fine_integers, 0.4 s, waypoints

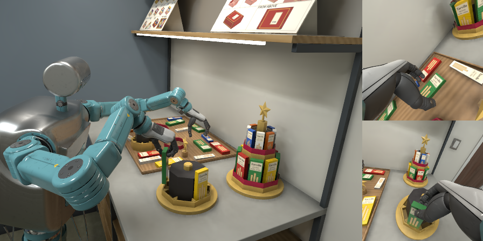R 519 -105 169, 8 41 -91, 98 -19 0, 11, tips 14 32 125, 21 58 126, 4 59 125. L 677 278 85, 3 -1 -100, -98 -17 -3, 62, tips 15 -9 124, 21 -85 126, 4 -85 126. Base. Camera 527 -943 568, 5 95 -32, 100 -4 3
51933,-10469,16946,-21783,-18052,-4813,1100,1427,3242,12455,2106,5788,12606,376,5896,12507,67749,27792,8537,-23998,20129,-483,6156,1459,-855,12441,2063,-8506,12559,399,-8516,12565,0,0,0

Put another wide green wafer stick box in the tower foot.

51918,-10470,16950,-21777,-18050,-4812,0,1538,4353,12153,2041,4870,12298,394,5579,12376,69872,30048,5777,-25651,18170,-15,6185,1471,-828,12440,2059,-8484,12566,404,-8493,12566,-5,2,1
